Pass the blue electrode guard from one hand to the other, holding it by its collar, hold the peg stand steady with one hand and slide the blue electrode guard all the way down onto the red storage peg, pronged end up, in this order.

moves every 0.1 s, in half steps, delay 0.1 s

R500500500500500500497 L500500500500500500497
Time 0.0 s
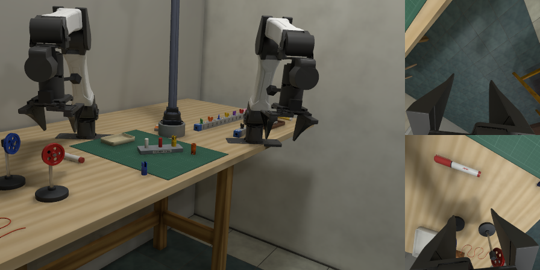C515 R410569491501600500599499510075 L557571504499600500600501509075

R513500501503508497500 L493502495496502499500
R533500503506520491495 L482504486490504494496
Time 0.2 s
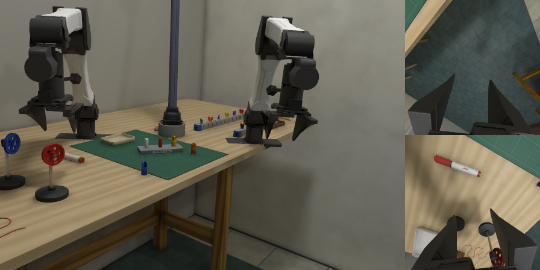C515 R410569491501600500599499510072 L557571504499600500600501509072

R557502503510534487500 L462504476482508491500
R577506501514548482495 L441506465472512489495
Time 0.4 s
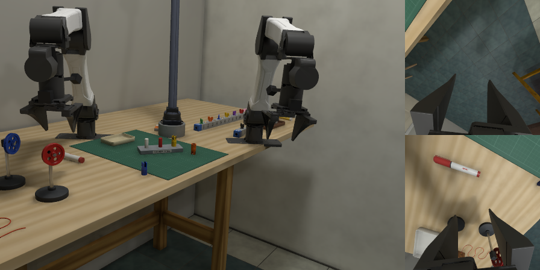C515 R411569491502600501600498508067 L556571503499600500600501508068

R593508499516556481500 L421502460466516488500
R605512497521562480494 L411494458461518489495
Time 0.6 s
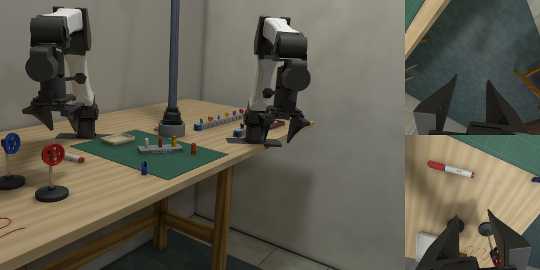C515 R414569491505600502600495500062 L552573502501600497600499504063

R607514497525566480500 L407488458458518492500
R607512496526568483495 L405486462459516494495
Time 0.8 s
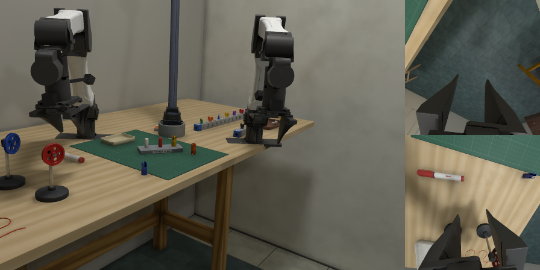C515 R420570491509600504599492489056 L546573500502600491600498499058

R603510496526568483500 L403488468460516497500
R601510495527568485495 L402486471462516498495
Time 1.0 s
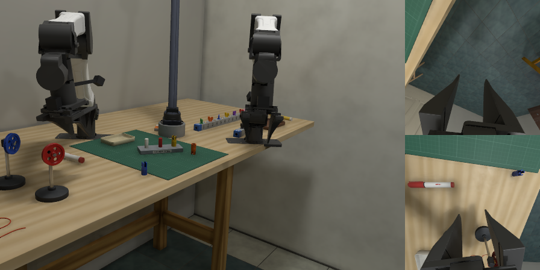C515 R426571491513599507596489476051 L539573499502599483600497494053

R598508496529568486500 L398484476461516500500
R597508496531566487495 L395480482461516501496
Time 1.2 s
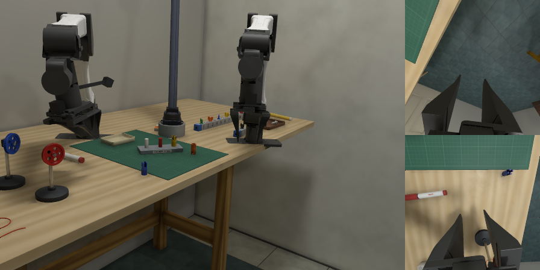C515 R432572491517598510592488463046 L533573498501597477599496489048

R594508492533566487500 L393478487460516503500
R592508491534564490495 L392476496461516506495
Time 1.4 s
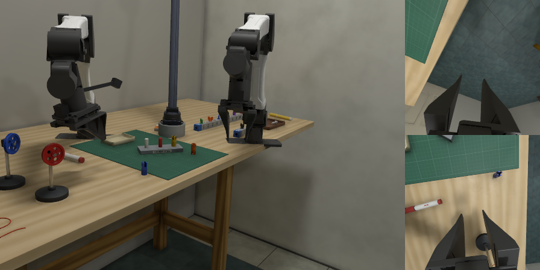C515 R438573490521597513586488451041 L525572497500596471599495484044

R590508491537564489500 L392474500460516508500
R590508491539562490497 L391474504461516510495
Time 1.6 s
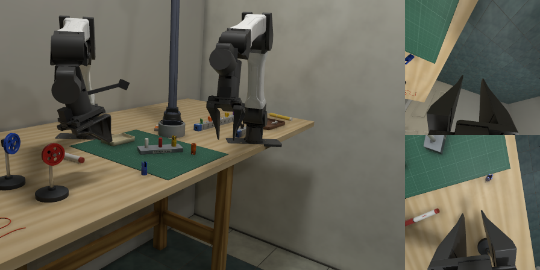C515 R444573490526595516578490438036 L516571498496593463597495478039

R591518493541558484500 L391472508462514513500
R590534495543550478500 L393472513464514516500
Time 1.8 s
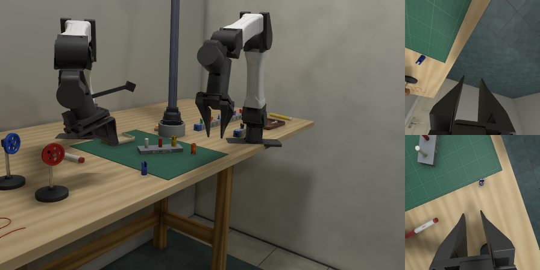C515 R449574489530593519570493429033 L509571499493590457596495474034

R574544497542540476500 L405472516466512514500
R552548495536532475500 L423476519473510513500
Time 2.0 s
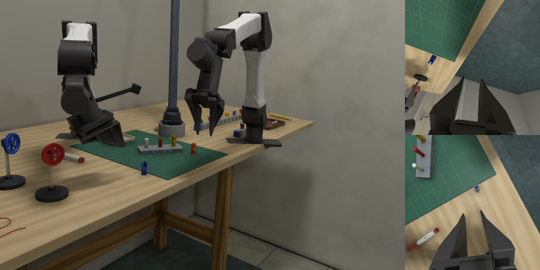C515 R452575489534591523564495423033 L504570501489588454595496470034

R530546495 L447480515479508509500
R512538498520514488500 L470484510487504506497
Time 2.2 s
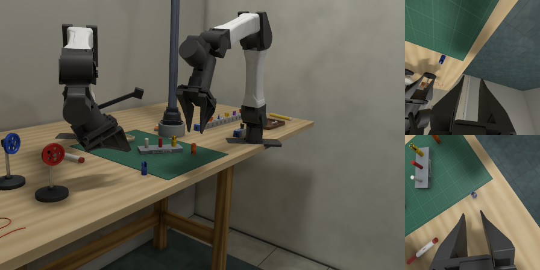C515 R456578489540588527559498419033 L498569503485585450594497467034

R504528500 L489488506490500503497
hold
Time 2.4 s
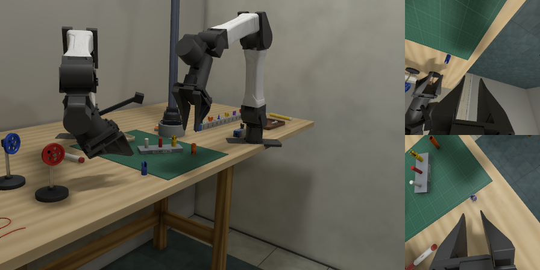C515 R457580489543586529557500418033 L495568504483584448594498465031

L504492501
hold
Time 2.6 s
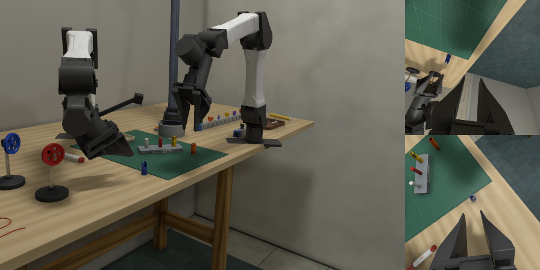C515 R457580489544585529556500417033 L495568504483584448594497465031

hold
hold
R500514500504504500500
R498512499504502500500 L502492501497498503500
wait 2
R517516507497494490500
R534524512492486482500
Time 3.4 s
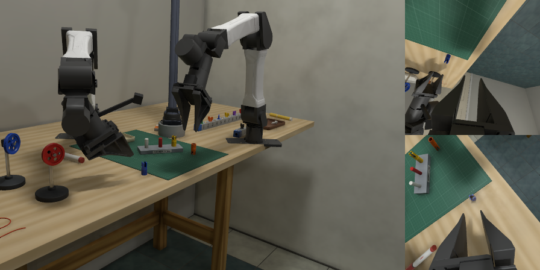C515 R457580489544585529556500417033 L496569504484584448594497466031

R548544519489480474500
R555562524488480471500
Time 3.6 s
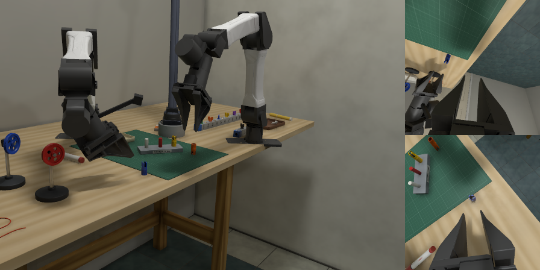C515 R457581489545584530557499418033 L496569504484584448594497466031

R555570524490484477500
R548574521494492483500
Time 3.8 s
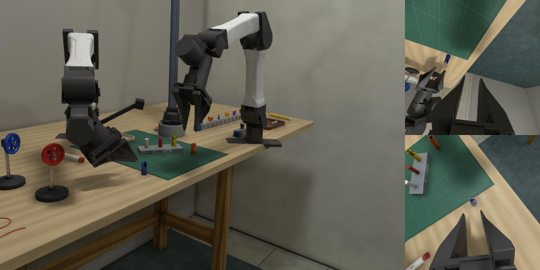C515 R460585491547583531560495420033 L496569504484584448594497466031

R535568514497498490500
R524560510
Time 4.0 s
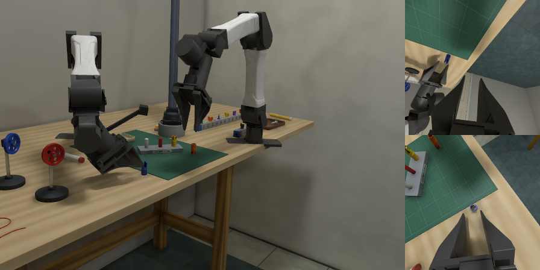C515 R463589494549581531562493422033 L496569504484584448594497466031

R518550509501502496500
R513542510505502498500
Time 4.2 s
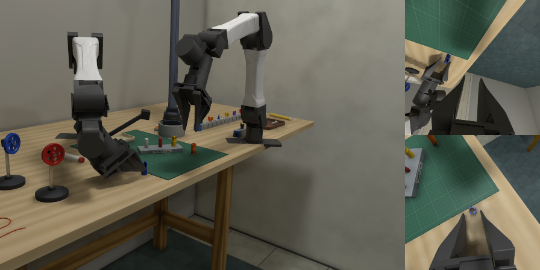C515 R464592494550581530562491422033 L496569504484584448594497466031

R511532511
hold
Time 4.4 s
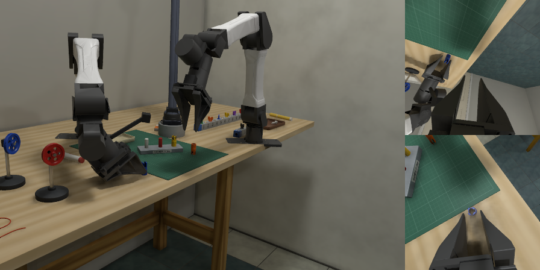C515 R465594494550581530562490422033 L496569504484584448594497466031

hold
hold
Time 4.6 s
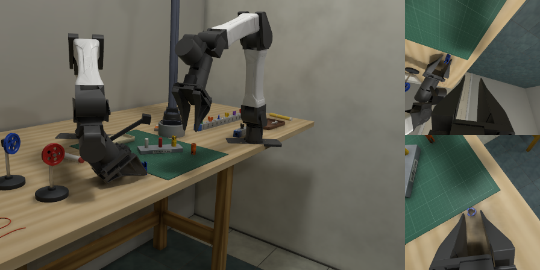C515 R465595494550581530562490422033 L496569504484584448594497466031

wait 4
R506516511509500499480
hold
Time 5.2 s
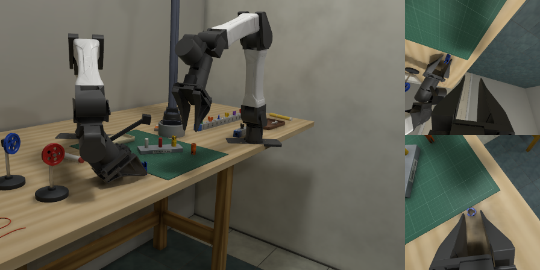C515 R465595494550581530562490422033 L496569504484584448594497466031

hold
hold
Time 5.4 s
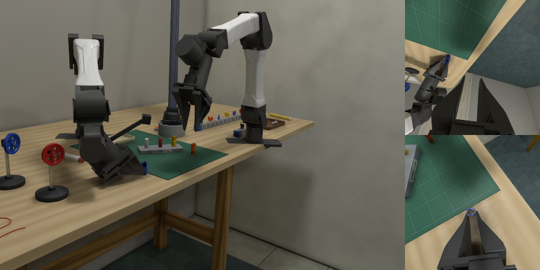C515 R465595494550581530562490422015 L496569504484584448594497466031

R504516510506500500500
R505516509506500500497
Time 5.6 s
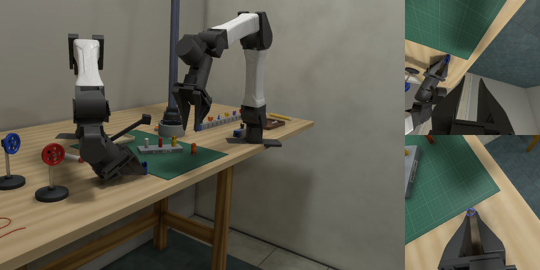C515 R465595494551581530562490422015 L496569504484584448594497466031

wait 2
R501474513505498498500 L499494519500502500500
R500436522507494494500 L495496539501504498500
R507408548510490491500 L485490559501508498500
R515386575513488488500 L474486576501512498500
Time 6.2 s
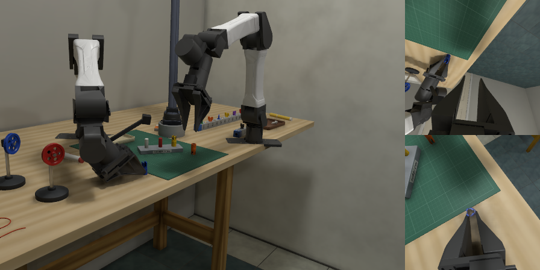C515 R465594495550580532562492422015 L495569505483584448594497465031

R534376593512486481500 L468480584499516497500
R550384606507486477500 L468478586498516499500
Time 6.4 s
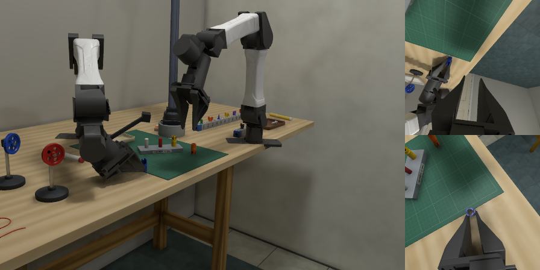C515 R465591497550580534563493423015 L493568508482584449593497462031

R555406626510486476500 L473480588496516499500
R552432635513484477500 L478482588496516499500
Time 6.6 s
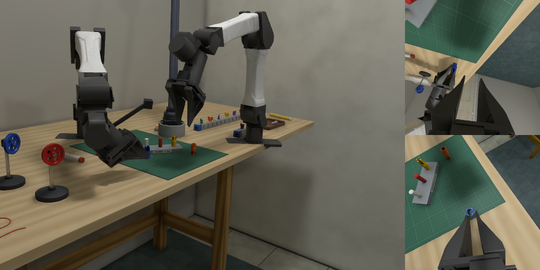C515 R468581504553577536566490425015 L489566514478583449590497456031

R541450639515484478500 L481484590496516499500
R536456637515486478500 L485484587496518500500
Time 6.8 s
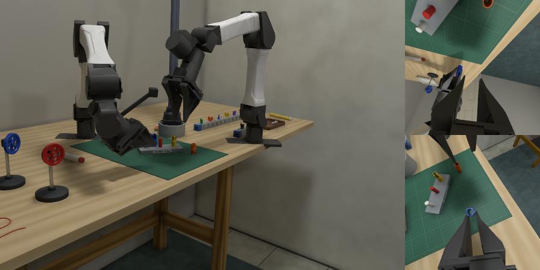C515 R471578512553574540568490427015 L487565519476583449588497453031

R527458636513486477500 L478482582494518504500
R521460636513486477500 L471482579493518508500
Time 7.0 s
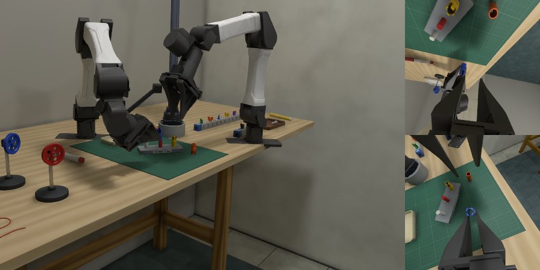C515 R473576521553571546571492430015 L485564524473582450586497449031

R514466620510488480500 L465488577492520510500
R507472600509490484500 L461496575491522512500
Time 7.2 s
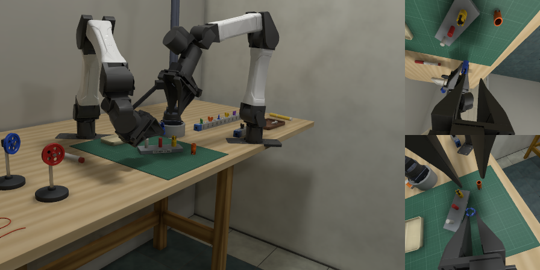C515 R474574531554568550573492433015 L483563530469581451583498444031

R503480568 L465506561490522509500
R501486539503498493500 L471512545491520507500
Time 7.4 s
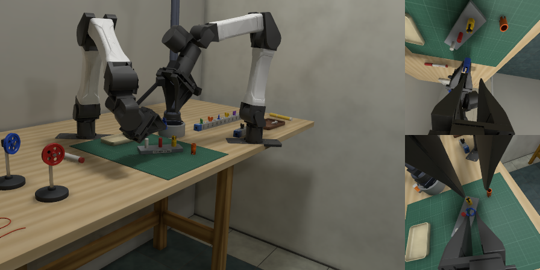C515 R475573539554565554576492435015 L480562535465580452580498440031

L481512527492514503500
L491508512493508501500
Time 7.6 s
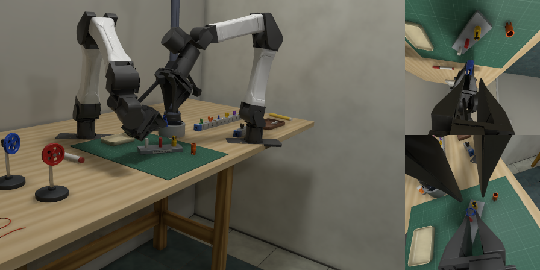C515 R474572543554563556576492436015 L478564540462580453576499435031

hold
hold
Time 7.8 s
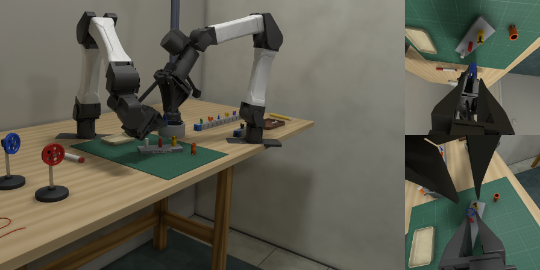C515 R474572543554563556576492436015 L477565542460579454574499433031

hold
hold
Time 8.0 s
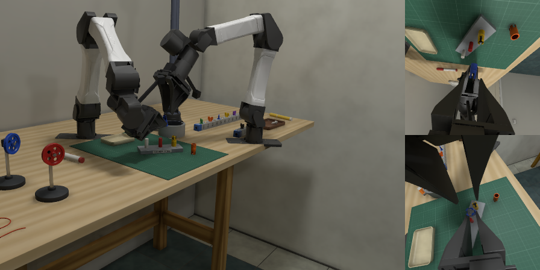C515 R474572543554563556576491436015 L477565542460579454574498433031

R503490503
R501492503 L501498498497500501500
R501492503499500497500
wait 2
L496512494501498503500
L491526490505496504500
L488536487506494507500
L486546486
